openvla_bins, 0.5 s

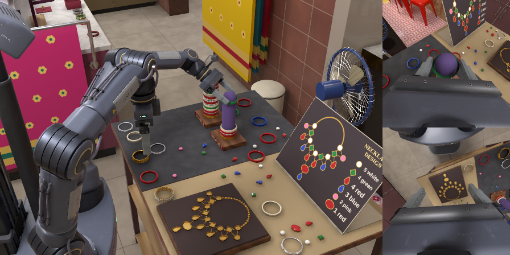R -125 27 1172, 2 82 57, -12 -57 82, 110. L 153 -125 1696, 75 66 5, -42 53 -74, 68. Base. Camera 1093, -2 -82 -57

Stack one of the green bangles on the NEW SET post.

128 128 128 128 128 128 255 130 189 171 128 127 129 153 128 128 128
